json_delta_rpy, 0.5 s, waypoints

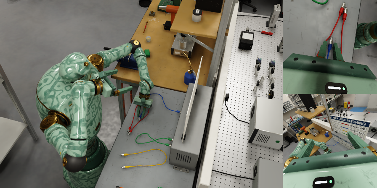R 367 -46 565, 54 79 -29, 81 -58 -8, 110. L 369 179 23, -2 -52 -85, -100 3 1, 21. Base. Camera 752 -866 1475, -22 63 -75, 95 32 -1

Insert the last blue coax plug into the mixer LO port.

{"right": {"position": {"x": -0.1, "y": 0.0, "z": 0.0}}, "left": {"position": {"x": -0.6, "y": -0.5, "z": -10.3}, "rotation": {"roll": -0.1, "pitch": 0.1, "yaw": 0.1}, "grip": 0.00}, "base": {"forward": 0.1, "left": 0.0, "turn_left": 0.0}}
